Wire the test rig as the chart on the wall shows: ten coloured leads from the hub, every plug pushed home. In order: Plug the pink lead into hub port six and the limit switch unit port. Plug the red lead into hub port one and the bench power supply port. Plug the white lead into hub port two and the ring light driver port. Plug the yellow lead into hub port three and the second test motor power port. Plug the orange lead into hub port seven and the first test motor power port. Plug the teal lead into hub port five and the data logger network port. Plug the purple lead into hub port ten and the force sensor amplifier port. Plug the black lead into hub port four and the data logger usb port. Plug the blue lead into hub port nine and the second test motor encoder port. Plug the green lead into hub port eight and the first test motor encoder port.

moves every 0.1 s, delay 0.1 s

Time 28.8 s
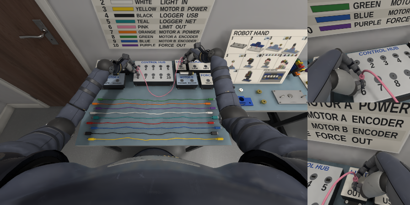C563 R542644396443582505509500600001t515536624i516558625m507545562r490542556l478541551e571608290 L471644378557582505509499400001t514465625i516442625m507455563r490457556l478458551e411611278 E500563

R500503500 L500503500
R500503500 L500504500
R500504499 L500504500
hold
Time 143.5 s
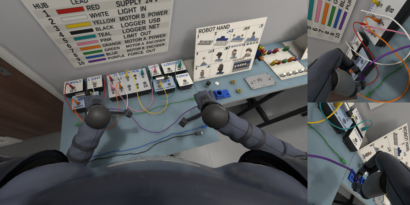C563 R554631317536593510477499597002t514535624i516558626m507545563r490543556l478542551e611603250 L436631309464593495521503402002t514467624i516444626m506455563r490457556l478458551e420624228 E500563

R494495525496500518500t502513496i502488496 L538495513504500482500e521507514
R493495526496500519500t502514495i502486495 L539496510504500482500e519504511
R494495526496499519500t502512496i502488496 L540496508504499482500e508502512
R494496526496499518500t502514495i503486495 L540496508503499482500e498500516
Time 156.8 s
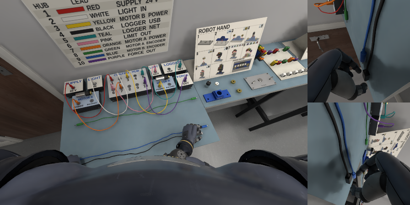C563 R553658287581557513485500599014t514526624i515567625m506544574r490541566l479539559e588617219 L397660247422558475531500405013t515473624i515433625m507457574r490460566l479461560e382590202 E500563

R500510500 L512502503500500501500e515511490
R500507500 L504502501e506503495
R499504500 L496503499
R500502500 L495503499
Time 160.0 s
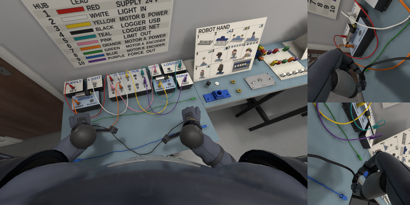C563 R543642303545589507482502598005t515532624i516560626m506544565r490541559l479541552e586620228 L418640293458590487529499404005t515467624i516439625m507456564r490458558l478459552e390607218 E500563

R493489529497499518500 L532490533505501483500
R493490529496499518500 L532491530505500483500
R493491529496499518500r500501500e499502523 L533491527505500483500
R493490529497499518500 L534491524505501483500
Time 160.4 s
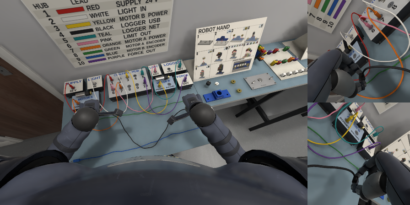C563 R539638316520598502480502598005t515532624i516560626m506544565r490541559l479541552e585621238 L433637307482598493528499404005t515467624i516439625m507456565r490458558l479459553e400616228 E500563

R494490529497499518500t501508498i501491497 L536491520505501482500e519512514
R493490529497499518500t501507498i501492497r500500499 L537491517505500482500
R493490529497499518500 L537491515506500483500
R493491529496499518500 L537492515505500483500
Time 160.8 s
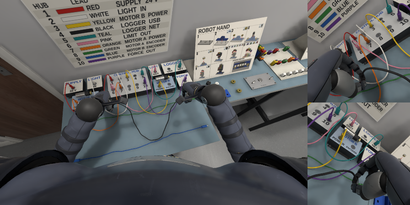C563 R534633330491599496478502597005t515532624i516559626m506544565r490542558l479541552e583621247 L452632316511599502527499404005t515467624i516439625m507456565r490458558l479459553e409621233 E500563

R494491529496499518500i501493498 L537492517505501483500t501495499
R494491529497500518500 L535492523505501483500
R493492529497500517500l500500501 L532492528505501483500i500506498
R494493528497499516500 L529493530505500484500t501493498i501507497l500500499
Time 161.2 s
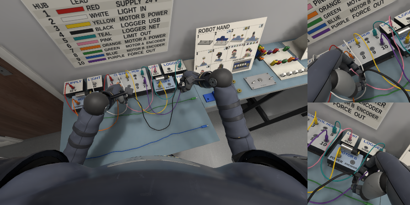C563 R530629342466593490476501597005t515532624i516560626m506544565r490542558l478541553e580621256 L468629327535593508525499403005t515467624i515439625m507456565r490458558l479459553e419625239 E500563

R494493526497499515500 L526494530505500485500t501492498i501509497m500500499r500500499l500499499e514503517
R495494521498500514500 L522495527504500487500t501490497i501509497e505500518
R495495518498500511500 L518495523503500489500t502488497i502510497m499499498r500499498l500499499e504500515
R496496514499500509500 L514496518503500491500t502487496i502512496e506500510
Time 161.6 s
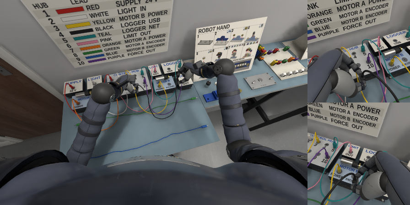C563 R528627350450586487475501597005t515532624i516560626m506544565r490542558l478541553e577620264 L477627337550586512525499403004t515467624i516440625m507455564r490457557l478458552e424625246 E500563

R497496511499500507500 L511497514503500493500l500500499e501499509
R499498506499500504500 L507498508501500496500t501492498i501508498e497499506
Lt501496499i500505499
Lm500501501r500501501l501500501
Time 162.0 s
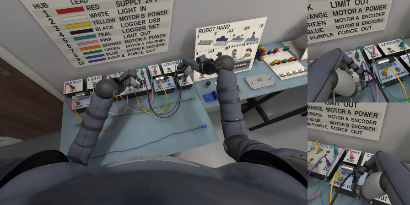C563 R527625353444582486475500597005t515532624i516560626m506544565r490542558l478541553e575620266 L480626341555582514525500403005t515467624i516439625m506455563r490457556l478458551e424625249 E500563

Lm500501502
Lr500501502l501501502
hold
hold
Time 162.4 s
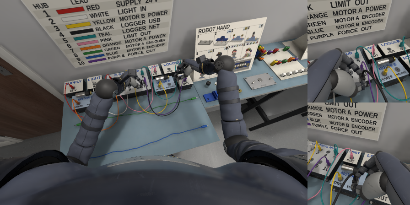C563 R527626353445582486475500597005t515532624i516560626m506544565r490542558l478541553e575620266 L480626341555582514525500403005t515467624i515439625m506456565r490458558l479459553e424625249 E500563

R498501498500501503500 L498500506500492500500e502500502
R496502495500503507500 L495500512500485500500e505500506
R496502493500504508500 L495500514500482500500e507501509
R496502493499504508500 L495500514500481500500e507500511
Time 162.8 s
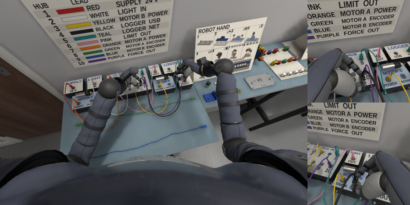C563 R525626352438577488479498598005t515532624i516560626m506544565r490542558l478541553e574622262 L478626346552582523542500409005t515467624i515439625m506456565r490458558l479459553e426625251 E500563

R495502494499504508500 L495499515500481500500e507499513
R495502494500504507500 L495500515500481500500e508498515
R496502494500503507500 L495500515500481500500e508498517
R495502494500503508500e500503487 L495500515500481500500e508497519
